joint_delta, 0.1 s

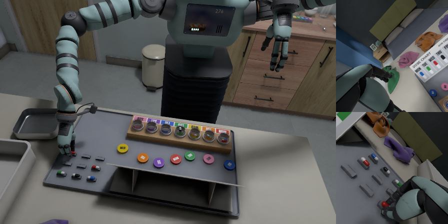R joints 44 77 -56 80 74 -40 45, 554 -478 25, 0 0 -100, 99 -13 0, 0, tips 13 29 105, 14 48 106, 5 37 58. L joints 122 65 -80 113 118 -100 107, 474 106 391, 0 0 -100, -100 0 0, 81, tips 13 10 103, 18 -89 104, 3 -90 105. Torso joints 245. Base. Camera 1042 -196 721, -71 5 -70, 0 100 7

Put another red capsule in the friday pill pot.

R499502500503498500502499t501505499i500496498m500500501 B500500500
